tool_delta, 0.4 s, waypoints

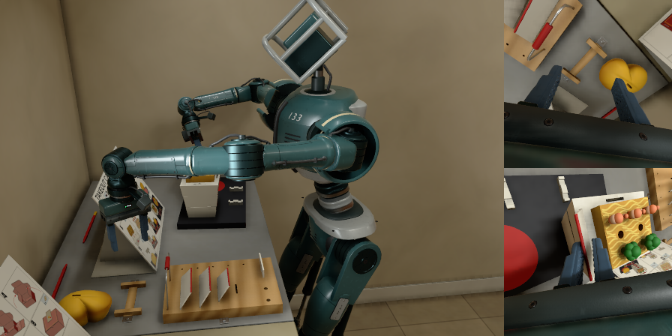R -201 641 1668, 30 78 -55, 0 -57 -82, 14. L -317 615 1029, 0 100 1, -82 0 -58, 68. Base. Camera 836, -1 38 92, 100 2 0

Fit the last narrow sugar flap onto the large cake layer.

R506515428 L500500500 B500500500
